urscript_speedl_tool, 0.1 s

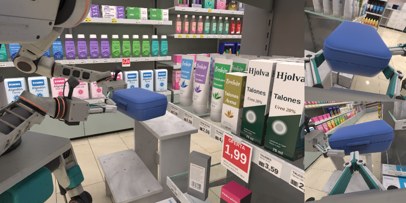R -145 237 738, 69 24 69, 71 0 -71, 0. L -84 245 840, 58 24 -78, -81 2 -59, 135. Camera 494, 0 27 96, 100 0 0

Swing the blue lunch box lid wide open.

speedl(in_tool([0.029, 0.006, 0.025, 0.00, 0.00, 0.00]), a=5) # right
rq_move(255) # right
speedl(in_tool([0.000, 0.000, 0.000, 0.00, 0.00, 0.00]), a=5) # left
rq_move(33) # left
